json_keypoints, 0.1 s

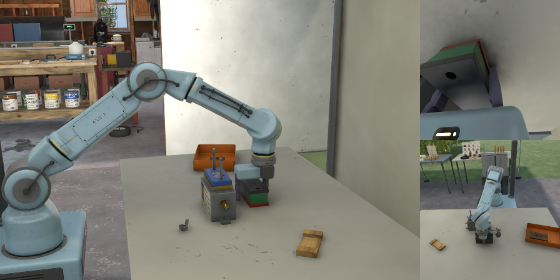R 680 -56 815, 0 1 -100, 100 -1 0, 64. Camera 284 -1227 1292, 20 95 -25, 98 -21 -2
{"arm": {"points": [679.8, -57.2, 934.6, 637.9, -55.3, 814.6, 721.9, -55.7, 814.6]}}

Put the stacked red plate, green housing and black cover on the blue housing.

{"arm": {"points": [679.7, -57.3, 934.6, 640.3, -55.3, 814.6, 719.3, -55.8, 814.6]}}
